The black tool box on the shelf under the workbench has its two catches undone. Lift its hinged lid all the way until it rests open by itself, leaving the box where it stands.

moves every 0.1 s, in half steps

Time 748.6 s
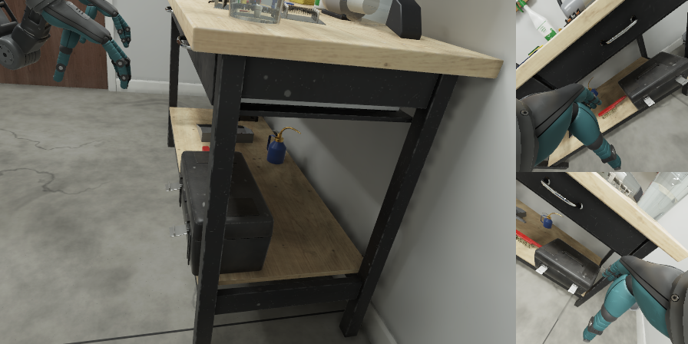C528 R426558430501600500597499526096t515488623i521606624m504606625r487607622e343557374 L395562535500600500404500474096t515512623i521394624m504394625r487393622e320583553

hold
R500504500 L500504500
R500512500e500514500 L500514500e500514500
R500526500e500528500 L500528500e502528499
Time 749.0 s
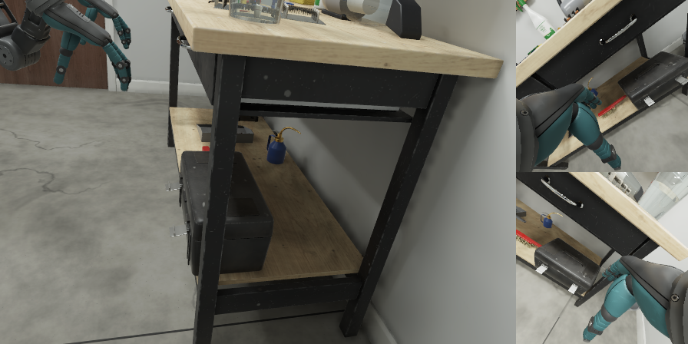C528 R426560430501600500597499526096t515488623i521606624m504606625r487607622e343558374 L395564535500600500404500474096t515512623i521394624m504394625r487393622e319584553

R500540500e500542500 L500540500e502542499
R500550500e497546499 L500548500e496546500
R500556500e496548500 L500554500e492548502
R500550500e496546500 L498550501e496546500
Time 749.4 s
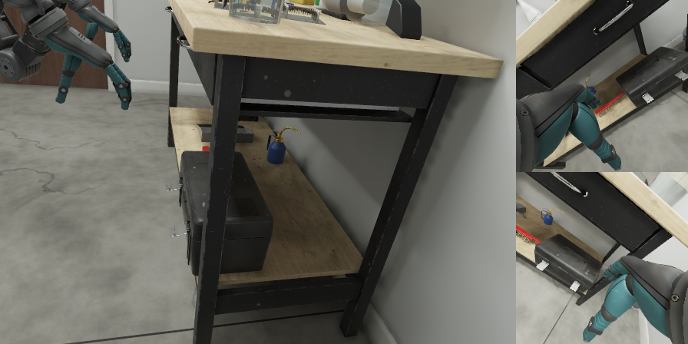C528 R426570430501600500597499526096t515488623i521606624m504606625r487607622e342567374 L395574535500600500404500474096t515512623i521394624m504394625r487393622e319593553

R500544500e500544500 L500544500e500544500
R500542500e500544500 L500542500e502544499
R500544500e500544500 L502544499e501544502
R500544500e500544500 L500544500e500544500
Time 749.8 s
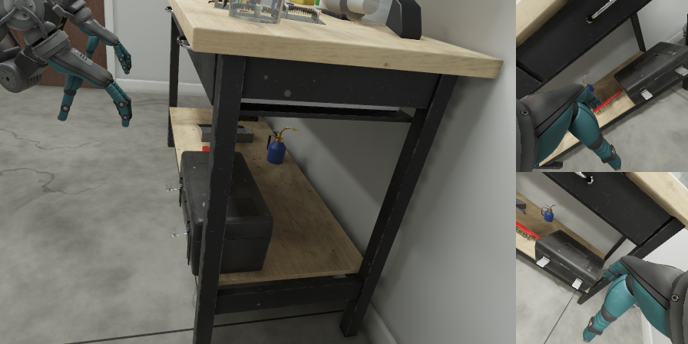C528 R426579430501600500597499526096t515488623i521606624m504606625r487607622e342576374 L395583535500600500404500474096t515512623i521394624m504394625r487393622e318602553

R500544500e500544500 L500544500e500544500
R500544500e500544500 L500544500e500544500
R500542500e500544500 L500542500e500544500
R500542500e500544500 L500544500e500544500
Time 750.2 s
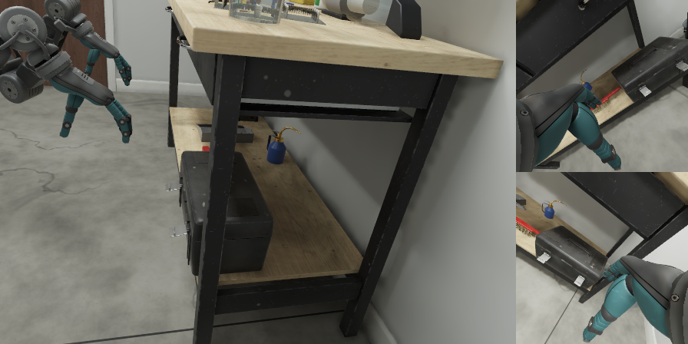C528 R426588430501600500597499526096t515488623i521606624m504606625r487607622e342585374 L395592535500600500404500474096t515512623i521394624m504394625r487393622e318611553

R500544500e500544500 L500544500e500544500
R500542500e502544499 L500542500e503544501
R500534500e506540499 L500532500e511540498
R500520500e506526499 L500518500e510528497
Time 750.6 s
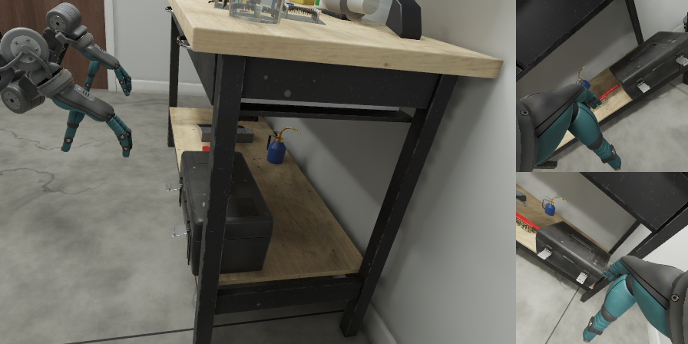C528 R426595430501600500597499526096t515488623i521606624m504606625r487607622e342594374 L395599535500600500404500474096t515512623i521394624m504394625r487393622e319620553

hold
hold
R500500500
hold
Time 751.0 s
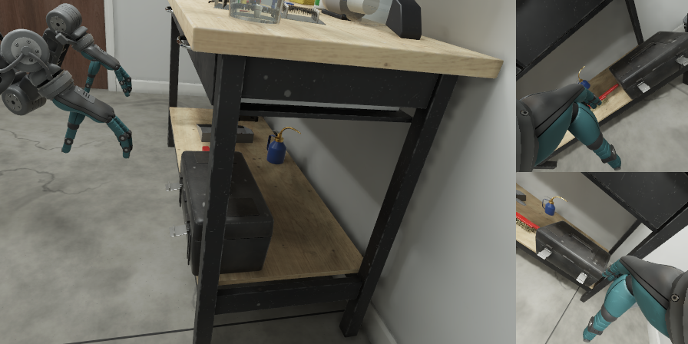C528 R426596430501600500597499526096t515488623i521606624m504606625r487607622e343595374 L395600535500600500404500474096t515512623i521394624m504394625r487393622e320621553

hold
hold
B508500500
B523500500
B539500500
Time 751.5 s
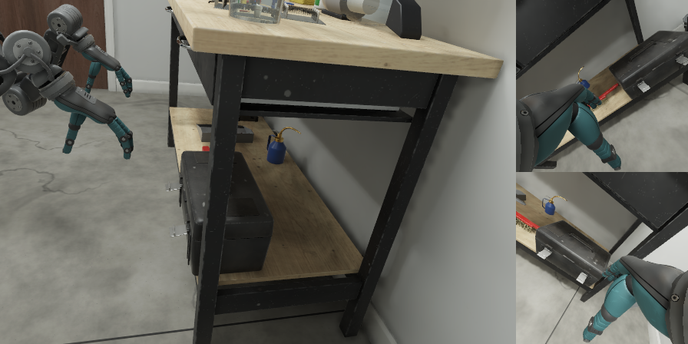C528 R427597431500600500597500526096t515488623i521606624m504606625r487607622e346595375 L396600535500600500404500474096t515512623i521394624m504394625r487393622e323621554

B547500500
B545500500
B532500500
B514500500
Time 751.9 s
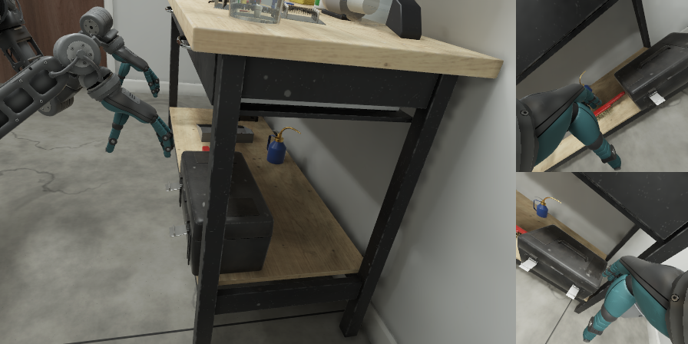C528 R447595436501600500597499526096t515488623i521606624m504606625r487607622e363595379 L416599540501600500404501474096t515512623i521394624m504394625r487393622e340621558

hold
hold
hold
hold
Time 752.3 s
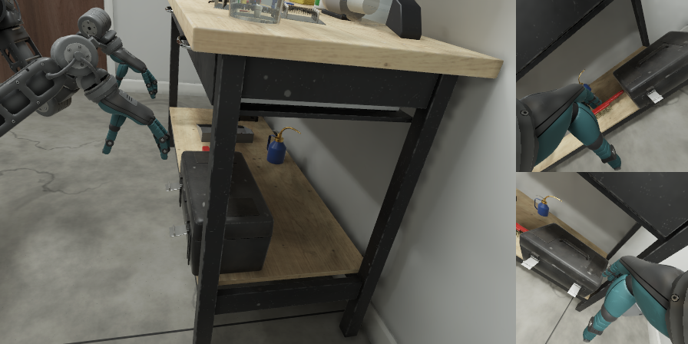C528 R445596435500600500597500526096t515488623i521606624m504606625r487607622e363595379 L414600540500600500404500474096t515512623i521394624m504394625r487393622e340621558

hold
hold
hold
R498512508503500489500t500506501i500494501m500493500r500493500
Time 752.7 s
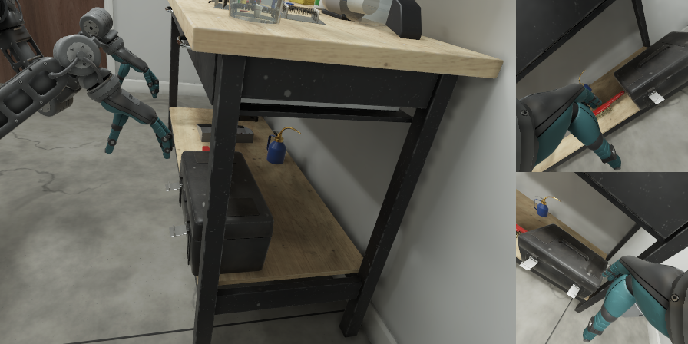C528 R446596435501600500597499526096t515488623i521606624m504606625r487607622e363595379 L415600540500600500404500474096t515512623i521394624m504394625r487393622e340621558

R503524517506500478500t500512501i500488501m500488500r500488500
R504540526508500470500t500512501i500486501m500488500r500488500
R501546530509500464500t500513500i500488500m500488500r500488500
R502550531511500461500t500512500i500489500m500488500r500488500
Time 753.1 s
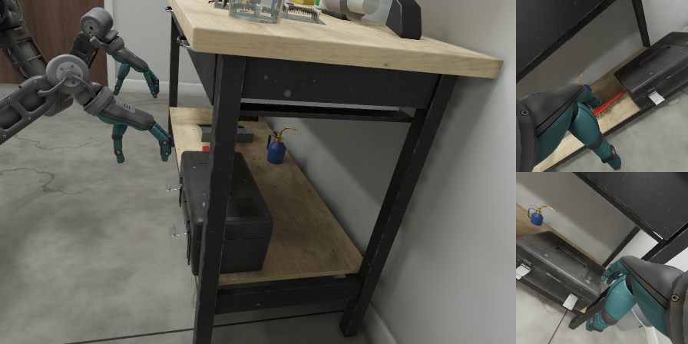C528 R447601439516599504595483525078t515500624i521592626m504594625r488594622e352603382 L416600540500600500404500474096t515512623i521394624m504394625r487393622e340621558

R502550531510500459500t500512500i500489500m500488500r500488500
R505550532510500459500t500512500i500489500m500488500r500488500
R503550533510500459500t500511500i500488500m500488500r500488500
R505550532510500459500t500510500i500488500m500488500r500488500
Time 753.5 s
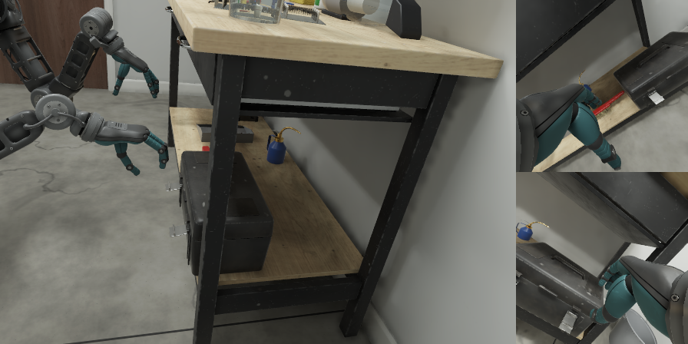C528 R449611447546588512585452523045t515516624i521576626m504577625r488577622e335614391 L415600540500600500404500474096t515512623i521394624m504394625r487393622e340621558

R503550533510500459500t500509500i500487500m500488500r500488500
R505550532510500459500t500509500i500494500m500489500r500490500
R505552532511500461500t500509500i500494500m500495500r500495500
R506552534510500459500t500504500m500496500r500497500
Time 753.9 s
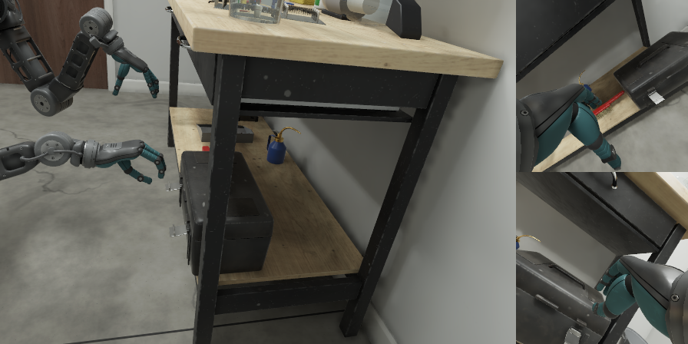C528 R451620452566573517571432519024t515526625i521566626m504565626r488565622e320622406 L415600540500600500404500474096t515512623i521394624m504394625r487393622e340621558

R506550534512500458500t500504500
R504550535510500459500t501507498i500494498m500496499
R506548534510500459500t500501500i500499500m500499500
R509548534510500459500t499500500i500501500m500501500
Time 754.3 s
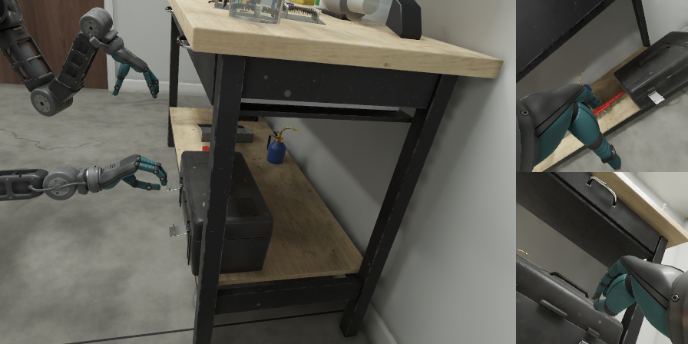C528 R453630460585547522545412512012t516533624i521560625m504561625r488563622e315626424 L415600540500600500404500474096t515512623i521394624m504394625r487393622e340621558

R511550533510498459500t499498501
R509550534511498461500m500501500
R508548533511500461500e556512539
R509548534513500460500e574510523
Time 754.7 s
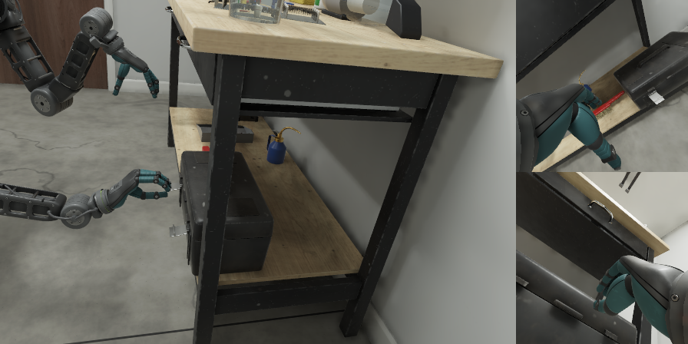C528 R455639467595520525519402505016t515531625i521562625m504563625r488563622e322629435 L415600540500600500404500474096t515512623i521394624m504394625r487393622e340621558

R510550532510500459500e592508510
R511548531510500462500e606504509
R512546528509500464500e616496522
R511540522508500470500
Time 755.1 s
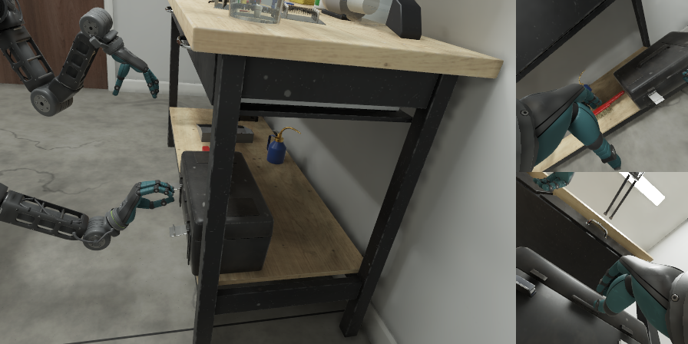C528 R457648473596491526491400497016t515531625i521562625m504563625r488563622e342630438 L415600540500600500404500474096t515512623i521394624m504394625r487393622e340621558

R506530518505500476500
R501518513503500486500
hold
hold
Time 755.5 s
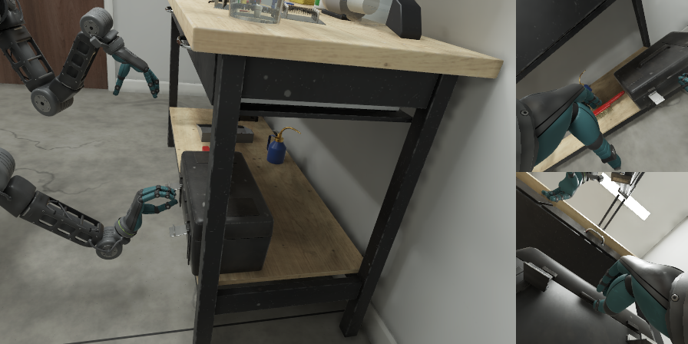C528 R458651476594479525480402495016t515531625i521562625m504563625r488563622e356627444 L416600540500600500404500474096t515512623i521394624m504394625r487393622e340621558

hold
hold
R507496503
R513494506
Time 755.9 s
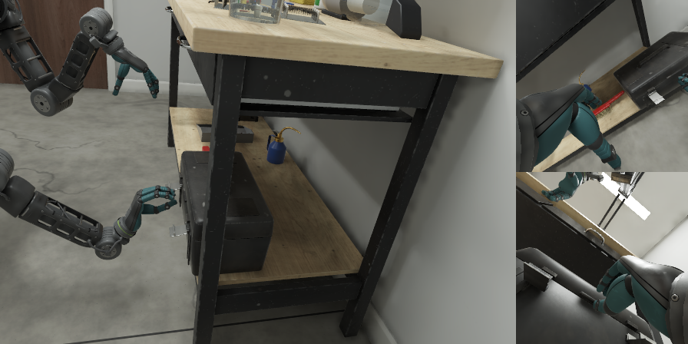C528 R457651476595479525480402495016t515531625i521562625m504563625r488563622e355627444 L415600540500600500404500474096t515512623i521394624m504394625r487393622e340621558

R518494508
R521498508
R519500505
R514498503
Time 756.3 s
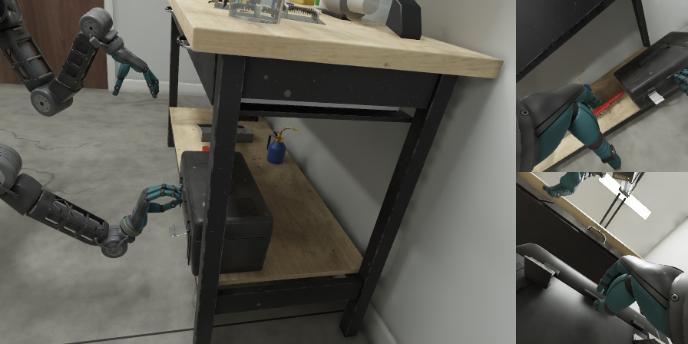C528 R461651477595479525480402495016t515531625i521562625m504563625r488563622e360626445 L415600540500600500404500474096t515512623i521394624m504394625r487393622e340621558

R508496502
R503492501
R500486500499502503500
R502480499
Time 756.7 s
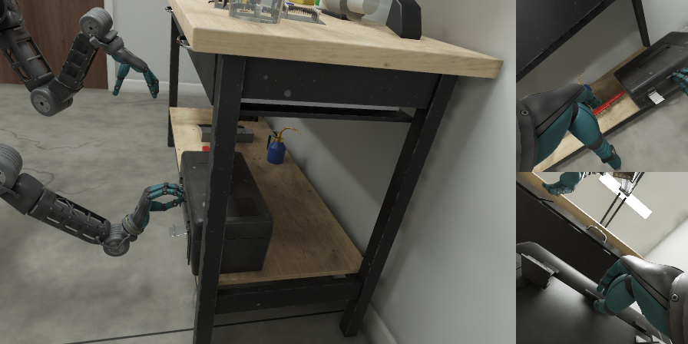C528 R462649477595480525481402495016t515531625i521562625m504563625r488563622e359626445 L415600540500600500404500474096t515512623i521394624m504394625r487393622e340621558

R503470501499500505500
R505460501496500509500
R510446501496500516500e438514467
R514440501496500521500t501504499e439510464
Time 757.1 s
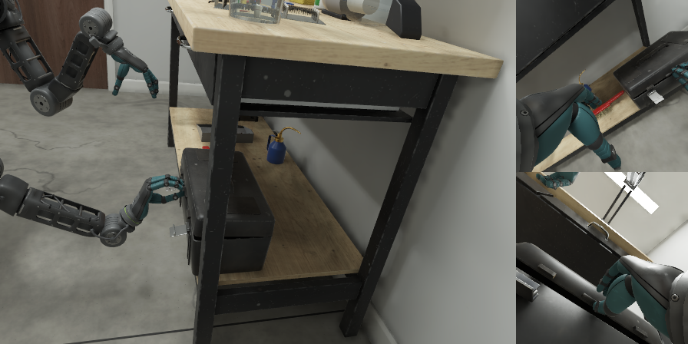C528 R463644478596486525486401497019t514528625i521562625m504563625r488563622e349629441 L415600540500600500404500474096t515512623i521394624m504394625r487393622e340621558

R518432503494498525500t501504499e442508469
R523426507493500527500t501504499e451506480
R528422509491500528500t501504499e463502489
R535424512492500530500
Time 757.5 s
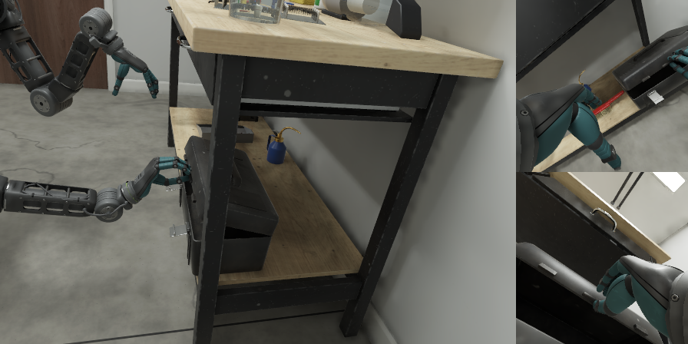C528 R467629479597508525507400502017t515531624i521562625m504563625r488563622e338630436 L415600540500600500404500474096t515512623i521394624m504394625r487393622e340621558

R541426510492500530500
R545430513493500527500
R548434514492500526500
R551440516494498525500
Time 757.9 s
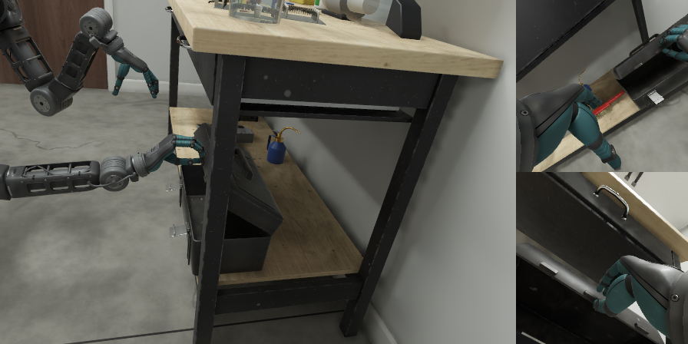C528 R475616481593528524527404507016t515532624i521562625m504563625r488563622e340630439 L415600540500600500404500474096t515512623i521394624m504394625r487393622e340621558

R557446517494500525500t500502500
R561450517495500526500
R563458520493500527500
R564464518494500525500t500500501e573482529
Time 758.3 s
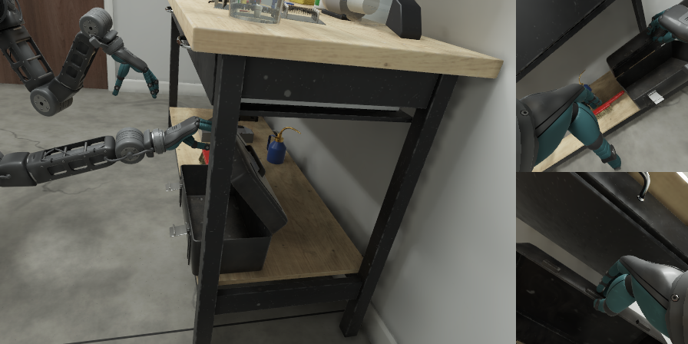C528 R485607483587543523542410511014t515533624i521562625m504563625r488563622e351628447 L415600540500600500404500474096t515512623i521394624m504394625r487393622e340621558

R563472516494500517500t500499500e574478514
R562476514496500512500
R560482515498500508500
R561488517498500508500t500499500
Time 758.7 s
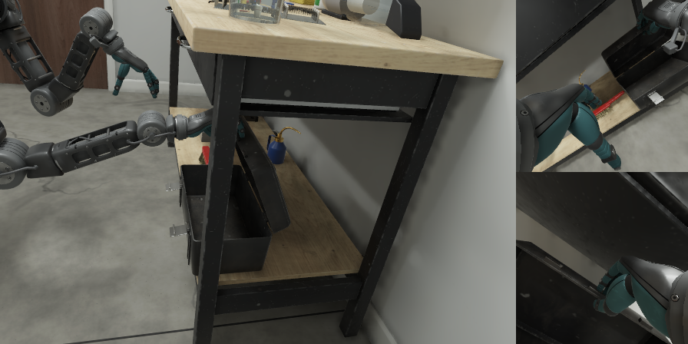C528 R499601487581554521552416514016t515532624i521562625m504563625r488563622e365623450 L415600540500600500404500474096t515512623i521394624m504394625r487393622e340621558

R561494517498500508500m500499500
R561496517498500508500
R559500516i500499500m500497499
R556504516499500505500i500498500
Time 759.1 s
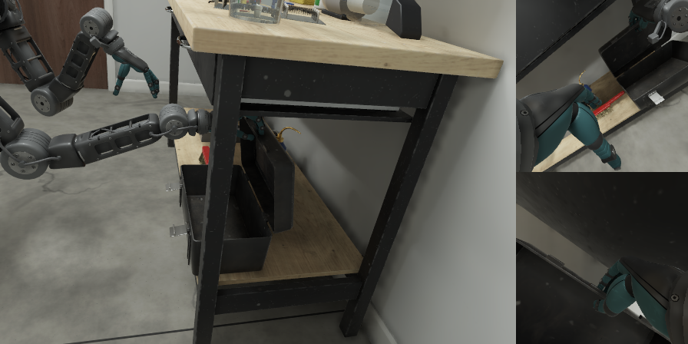C528 R510599490579558521556418515017t515532624i521563626m504564626r487564622e377617453 L416600540500600500404500474096t515512623i521394624m504394625r487393622e340621558

R553508515m500496499r500499499
R550510514r500498499
R547514512i500498499
R541516510i500498499m500497499r500497499
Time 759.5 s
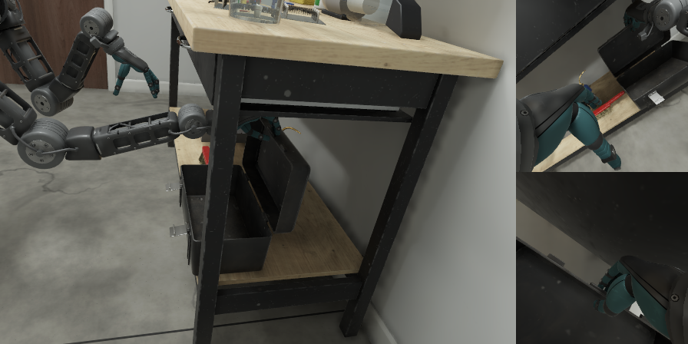C528 R521600493578559521557419515016t515532624i521563626m504563625r487564622e387609455 L416600540500600500404500474096t515512623i521394624m504394625r487393622e340621558

R537518511i500498499
R531518509
R527518507r501496499
R523516507
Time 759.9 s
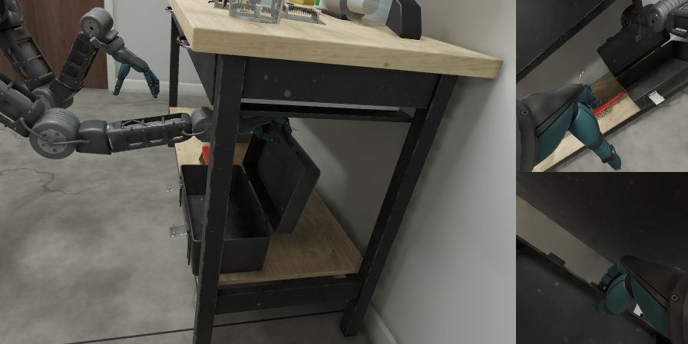C528 R530601495578559520557419515016t515532624i521563625m504562625r487564622e393603456 L416600540500600500404500474096t515512623i521394624m504394625r487393622e340621558

R519512505i500497500
R514508503
R505506501
R503506501r499500500
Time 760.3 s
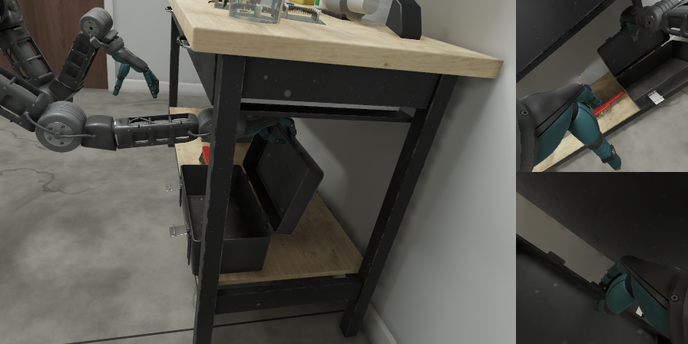C528 R533602496578559520557419516015t515532624i521561625m504561625r488561621e396598457 L415600540500600500404500474096t515512623i521394624m504394625r487393622e340621558

Rr499502501
Ri500499499m501500500
Ri499500499
R498502501t500488500i499513499m501511500r500511500
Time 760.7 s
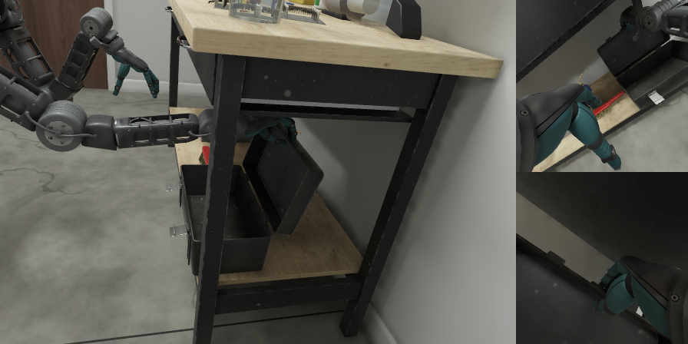C528 R534603496578559520557419515015t515531624i521561625m505561625r487562622e397598457 L415600540500600500404500474096t515512623i521394624m504394625r487393622e340621558

R498494501t500476500i499525500m500528500r501519500
R497486499t500478500i500528500m500527500
R495480499t500486500i501515500m499516500r500514500
R486482497i501503500m499503500r500509500
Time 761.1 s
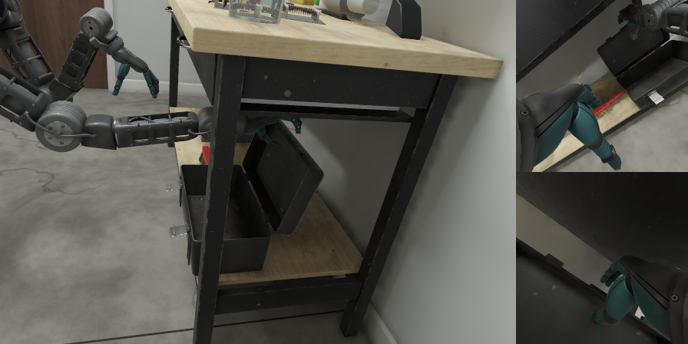C528 R533601496578559520557419515062t515510625i520587625m505587625r488580622e396599457 L415600540500600500404500474096t515512623i521394624m504394625r487393622e340621558

R475486494501500497500
R461490489501500495500m500498500
R444494484501500495500
R425500480503500493500
